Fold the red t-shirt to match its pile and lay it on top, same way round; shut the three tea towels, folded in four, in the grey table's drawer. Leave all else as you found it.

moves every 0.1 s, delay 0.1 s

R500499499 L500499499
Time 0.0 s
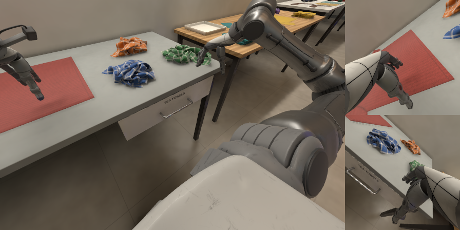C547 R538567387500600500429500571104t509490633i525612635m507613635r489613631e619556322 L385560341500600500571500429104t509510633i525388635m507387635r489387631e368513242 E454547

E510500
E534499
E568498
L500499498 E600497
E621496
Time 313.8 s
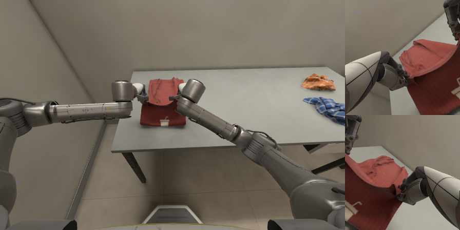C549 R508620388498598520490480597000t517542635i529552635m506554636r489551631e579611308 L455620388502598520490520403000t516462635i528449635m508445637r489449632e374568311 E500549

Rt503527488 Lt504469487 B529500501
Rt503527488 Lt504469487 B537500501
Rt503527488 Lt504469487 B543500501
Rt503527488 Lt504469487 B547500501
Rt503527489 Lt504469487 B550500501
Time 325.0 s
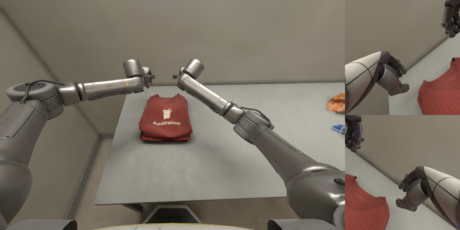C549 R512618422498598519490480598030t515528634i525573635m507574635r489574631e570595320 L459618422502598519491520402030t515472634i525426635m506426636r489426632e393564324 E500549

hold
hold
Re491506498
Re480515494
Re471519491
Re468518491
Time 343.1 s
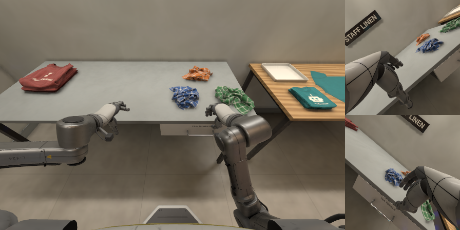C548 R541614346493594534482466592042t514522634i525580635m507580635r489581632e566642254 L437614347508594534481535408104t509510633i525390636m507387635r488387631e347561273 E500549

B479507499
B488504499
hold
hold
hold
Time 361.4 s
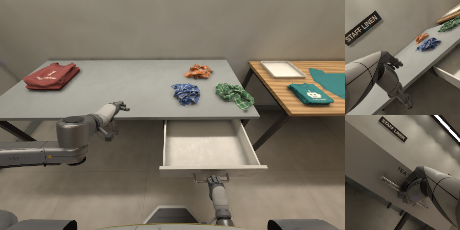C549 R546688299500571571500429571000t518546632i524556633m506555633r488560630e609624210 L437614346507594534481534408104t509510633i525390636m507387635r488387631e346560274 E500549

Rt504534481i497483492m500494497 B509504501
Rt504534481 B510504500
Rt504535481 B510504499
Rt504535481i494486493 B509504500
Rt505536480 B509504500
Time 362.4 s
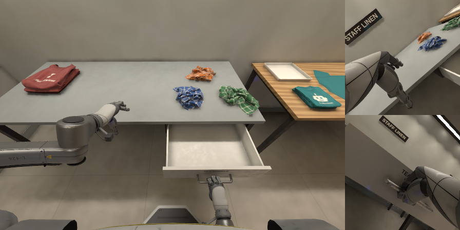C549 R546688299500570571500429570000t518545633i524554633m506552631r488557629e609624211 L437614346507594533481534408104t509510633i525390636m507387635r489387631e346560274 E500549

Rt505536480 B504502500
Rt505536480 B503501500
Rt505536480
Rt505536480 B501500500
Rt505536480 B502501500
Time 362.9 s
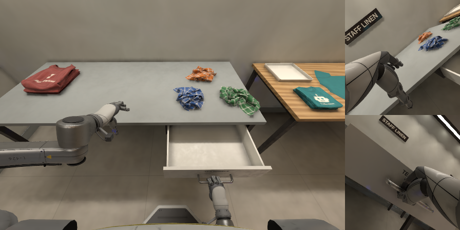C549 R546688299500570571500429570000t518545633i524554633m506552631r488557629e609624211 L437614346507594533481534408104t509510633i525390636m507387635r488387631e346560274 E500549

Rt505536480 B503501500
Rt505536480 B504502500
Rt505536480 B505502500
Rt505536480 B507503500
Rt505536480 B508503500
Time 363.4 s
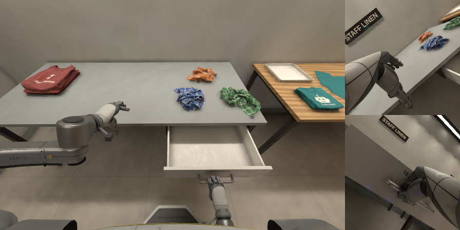C549 R546688299500570571500429570000t518545633i524553633m506552631r488557629e609624211 L437614346507594534481534408104t509510633i525390636m507387635r489387631e346560274 E500549

Rt505536480 B509504500
Rt505536480 B509504500
Rt505536480 B509504500
Rt505536480 B510504500
Rt505536480 B510504500
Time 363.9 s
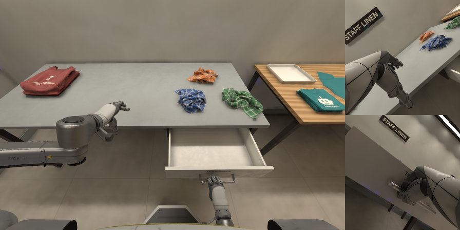C549 R546688299500570571500429570000t518545633i524553633m506552631r488557629e610624210 L437614346507594533481534408104t509510633i525390636m507387635r488387631e347560273 E500549

Rt505537480 B509504500
Rt505536480 B509504500
Rt505536480m500496498 B508504500
Rt505537479 B507503500
Rt505537480 B506503500
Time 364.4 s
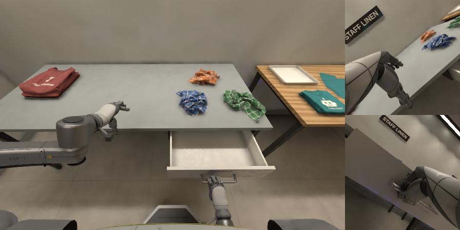C549 R546688299500570571500429570000t518545633i524553633m507552632r488557629e609624211 L437614346507594533481534408104t509510633i525390636m507387635r488387631e346560274 E500549

Rt505537480 B506502500
Rt505537480 B504501500
Rt505537479 B502501500
Rt505537479
Rt505537479 B501501500
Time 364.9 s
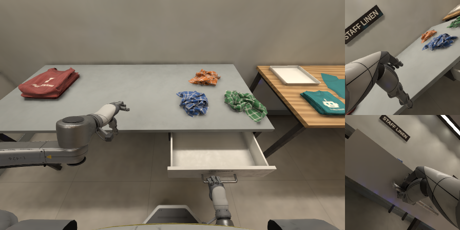C549 R546688299500570571500429570000t518546633i524554633m507552632r488557629e609624211 L437614346507594533481534408104t509510633i525390636m507387635r488387631e346560274 E500549

Rt505537479 B502501500
Rt505537479 B504501500
Rt505537479 B505502500
Rt505537479 B506503500
Rt505537479 B507503500
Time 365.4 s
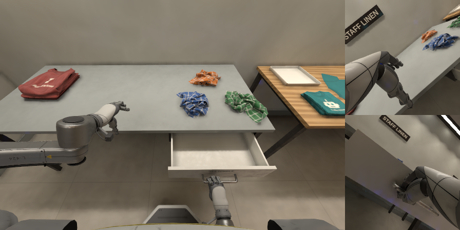C549 R546688299500570571500429570000t518546633i524554633m507552632r488557629e609624211 L437614346507594533481534408104t509510633i525390636m507387635r489387631e346560274 E500549

Rt505537479 B508503500
Rt505537479 B509504500
Rt505537479 B509504500
Rt505537479 B509504500
Rt505537479 B510504500
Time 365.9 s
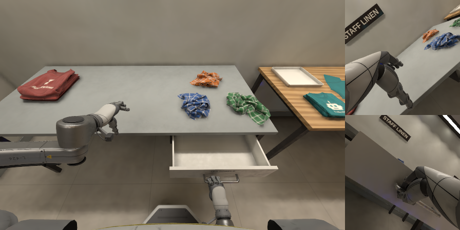C549 R546688299500570571500429570000t518546633i524554633m507552632r488557629e609624211 L437614346507594533481534408104t509510633i525390636m507387635r488387631e346560274 E500549

Rt505537479 B510504500
Rt505537479m499496498 B509504500
Rt505537479 B508504500
Rt505537479 B508503500
Rt505537479 B507503500
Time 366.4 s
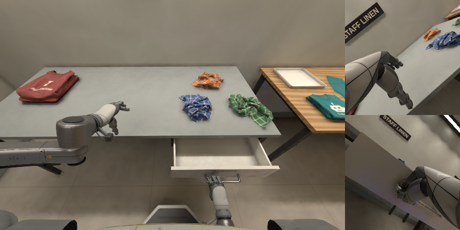C549 R546688299500570571500429570000t518545633i524553633m506551632r488557629e609624211 L437614346507594534481534408104t509510633i525390636m507387635r489387631e346560274 E500549

Rt505537479 B506503500
Rt505537479 B505502500
Rt505537479
Rt505537479 B501501501
Rt505537479 B505503501
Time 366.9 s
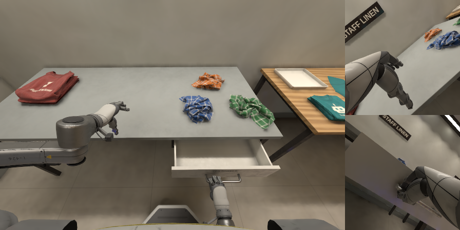C549 R547688299500570571500429570000t518545633i524553633m506551632r488557629e609623210 L436614346507594533481534408104t509510633i525390636m507387635r489387631e346560274 E500549

Rt505537479 B516507500
Rt505537479 B527511500
Rt505538479 B532514500
Rt505538479 B527512500
R495499499500500499500t505538479i498483491 B496498500
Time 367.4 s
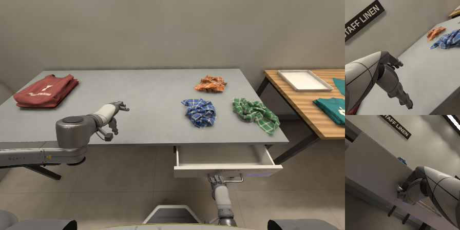C549 R549688299502570571501429570000t518545633i522554633m506551632r488557629e610622209 L436614346507594533481534408104t509510633i525390636m507387635r488387631e344560272 E500549

Rt505537479
Rt504535480m500495497
Rt504534480
R494497507t504535480
Rt504535480
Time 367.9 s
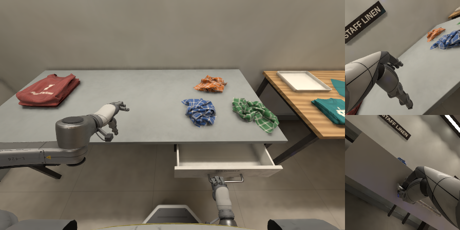C548 R550689300502570572501428570000t518548633i523557634m506552632r488558630e611623212 L437614347507594534481534408104t509510633i525390636m506387635r488387631e346561275 E500549

Rt507534480
Rt507533479i498480490
Rt507532479i498481490
hold
R499499500500500500500t507531480i498482491
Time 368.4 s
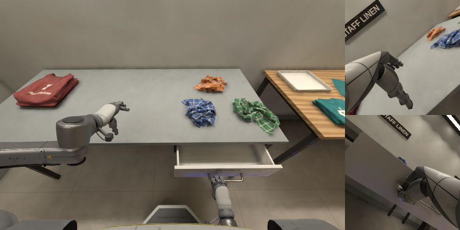C549 R550689300502570571501429570000t518548632i523557634m506552632r488559630e611623211 L437614346507594534481534408104t509510633i525390636m506387635r488387631e346560274 E500549

Rt507530480i498483491
Rt507529480
Rt506528481i498484492m499496498
Ri498485492
R499500499500500500500t506527481i496487493
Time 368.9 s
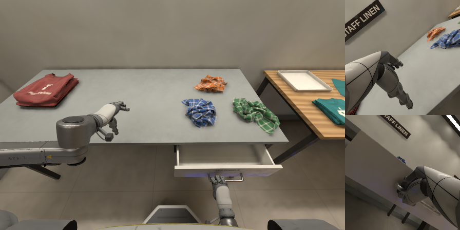C549 R552689300502570572502428570000t519548630i528554633m505551631r488558629e611623211 L437614346507594533481534408104t509510633i525390636m506387635r488387631e347560274 E500549

Ri495490495
Rt506524483i496488494
R496498499t505523484
Ri495490495r500499500
Ri495491496
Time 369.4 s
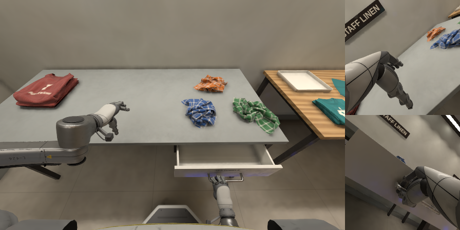C549 R552689300502570572503428570000t519549628i528554632m505550631r488557629e611623211 L437614346507594533481534408104t509510633i525390636m506387635r488387631e346560274 E500549

hold
Ri496489495r500498500
Rt503514490i498494497r500499500
Rt500499496i501503501m500499500
Rt499493498i503508503m500501500r500501500
Rt499494499r500502500
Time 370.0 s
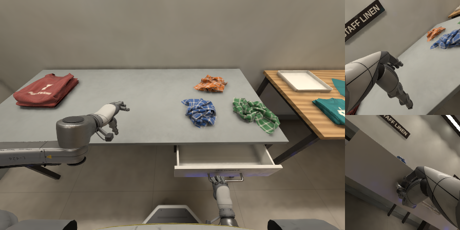C549 R552689300502570572502428570000t519546627i527555633m505549631r488557630e611623211 L437614346507594534481534408104t509510633i525390636m506387635r488387631e346560274 E500549

Rt499495500i503508502m500501500
Rt500498500i502506501m500501499r500502500
Rt499497502i502509501m500506500r500506500
Rt498491504i502514502m500513501r500510501
R497498500t498490505i500518503m501518503r500509501
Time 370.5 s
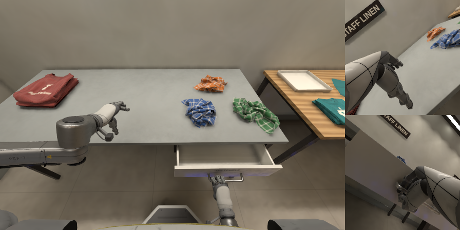C549 R552689300502570571502428570001t517539627i527558633m505555631r488563630e611623211 L437614346507594534481534408104t509510633i525390636m506387635r488387631e347560274 E500549

Rt498493504i500518503m501513503r500506501
Rt499496503i499513502m501506502
Ri498508501
Ri498503501
Rt500500501i498500500
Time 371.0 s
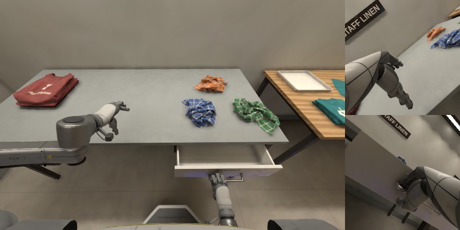C549 R551689300502570572502428570029t515529633i525578636m506571635r488570631e611623211 L437614346507594534481534408104t509510633i525390636m506387635r488387631e347560274 E500549

Rt500501501i500495500
R503499499500499500500i501494500m500500501
R505498499i501494499
R509497499500499500500
R513497499500499500500
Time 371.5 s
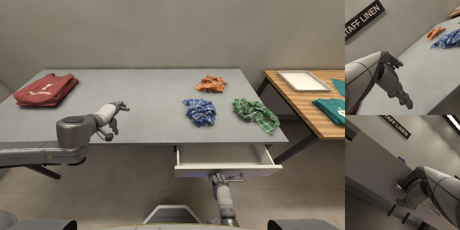C549 R553688300501570571501429570024t515530634i525571635m506571636r488571631e613621211 L437614346507594534481534408104t509510633i525390636m506387635r488387631e347560274 E500549

R515497500
R515497500500499500500
R515497500
R514498499501499500500
R511498499
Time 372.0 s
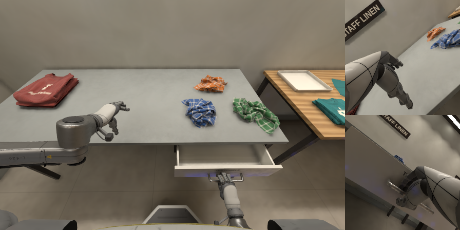C549 R561687300500570572500428570024t515530634i525570635m506571636r488571631e619617212 L437614346507594534481534408104t509510633i525390636m506387635r488387631e347560274 E500549

R508498499
R504499500
hold
hold
hold
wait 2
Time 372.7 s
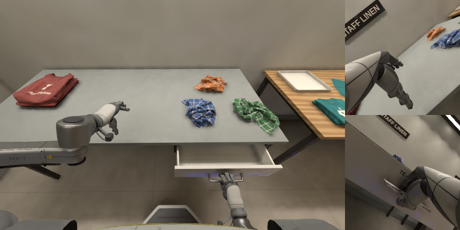C549 R563687300500570572500428570024t515530634i525570635m506571636r488571631e620615212 L437614346507594534481534408104t509510633i525390636m506387635r488387631e347560274 E500549

hold
R500500499
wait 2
Rt500499500i500501500m500499499
Rt500503500i500497500m500495499r500497500
Rt501504500i500496500m500495500r500495500
Ri500496500m500496500
Rt501504500i500496500m500496500r500495500
Ri500496500m500495500r500495500
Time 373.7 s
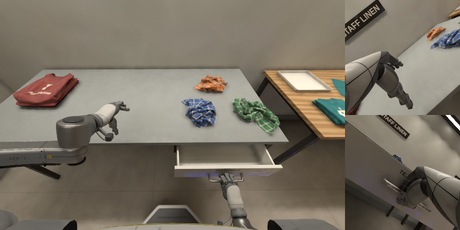C549 R563687300500570572500428570016t516534634i525567635m506565635r488566631e620616212 L437614346507594534481534408104t509510633i525390636m506387635r488387631e347560274 E500549

Rt501503500i500496500r500495500
Rt501503500i500496500m500495500r500495500
Rt501503500i500496500m500495500r500495500
Rt501503500i500495500m500495500r500495500
Rt501503500i500495500
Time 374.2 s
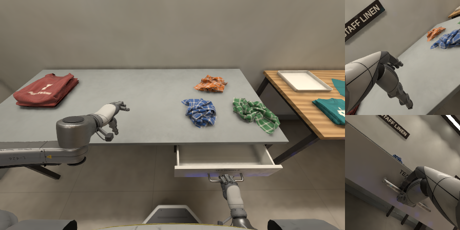C549 R563687300500570572500428570003t517539634i525559635m506557635r488557631e620616212 L437614346507594534481534408104t509510633i525390636m506387635r488387631e347560274 E500549

Rt501504500i500495500
Rt500506498i499497498m500499499
Rt501516494i498493496m500496498r501497499
Rt503525489i498489494m500494496r501495498
Rt502524489i498489495m500494497r500495498
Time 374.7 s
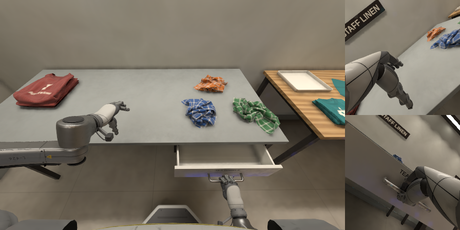C549 R563687300500570572499428570000t517543633i524554634m506553634r489555631e620616212 L437614346507594533481534408104t509510633i525390636m506387635r488387631e347560274 E500549

Rt502524490i498489495r500495498
Rt502523490
Rt502523490
Rt502524490m499495498
Rt502524490
Rt502524490
Rt502524490r500495498
Rt502524490
Rt502524489
Rt502524489i498490496
Rt502524489m500495497
Rt501524489
R500498496t503525489i497489495m500496498r500496498
R500498491t503525489
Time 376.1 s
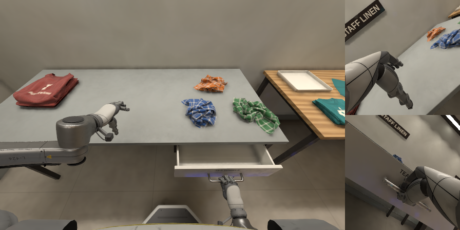C549 R563687300500569572499428569000t517543633i525554634m506551633r489554631e620616212 L437614346507594533481534408104t509510633i525390636m506387635r488387631e347560274 E500549

R500498483t503525489
R500497476t503525489
R500497472t503525489
R500498472t503525489
R500498472t503525489
